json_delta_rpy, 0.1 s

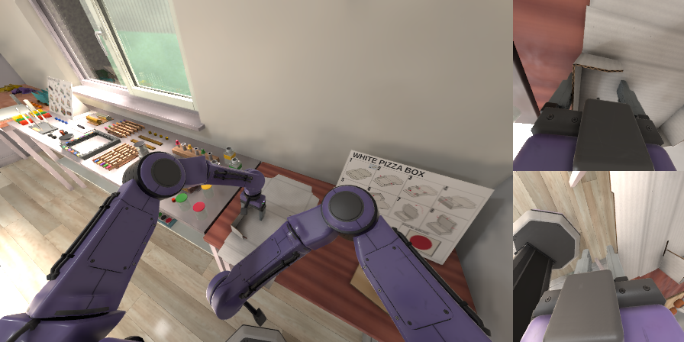R 288 64 -15, 31 -14 -94, 86 -37 34, 30. L 564 76 14, 0 -1 -100, -39 -92 1, 77. Base. Camera 129 11 668, 73 9 -67, 12 -99 0

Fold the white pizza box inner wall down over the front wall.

{"right": {"position": {"x": 1.5, "y": -0.9, "z": 5.2}, "rotation": {"roll": -0.2, "pitch": -0.6, "yaw": 0.1}}}
